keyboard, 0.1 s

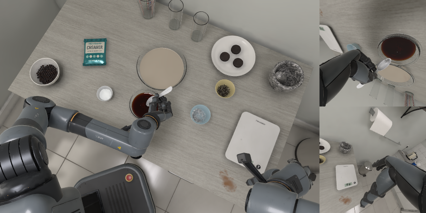R 275 647 -17, 0 100 0, 95 0 32, 96, tips 17 -13 122, 29 106 123, 6 107 125, -18 107 121. L -18 916 260, -2 32 95, -63 -74 24, 0, tips 17 -40 123, 24 -55 124, 6 -53 123, -14 -43 57. Camera 1053, -1 97 24, 100 1 0

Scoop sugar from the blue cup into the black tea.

L> a5 w3 k2 l3 thumb -1 0 0 index 0 -1 0
